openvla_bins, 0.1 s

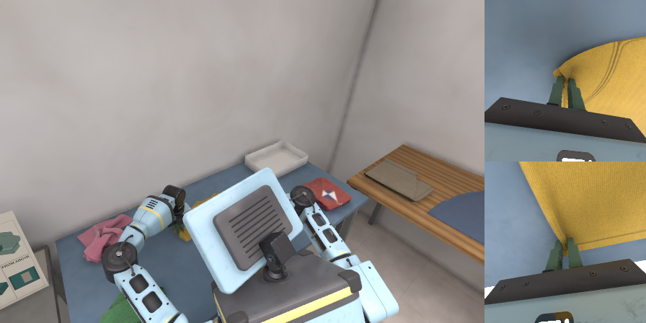R -39 422 958, -1 81 58, 80 -34 50, 11. L -278 304 1115, -3 82 57, 80 -33 50, 11. Base. Camera 911, 2 -82 -57

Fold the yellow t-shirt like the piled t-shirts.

129 127 129 129 129 127 13 128 127 129 128 127 128 13 128 128 128
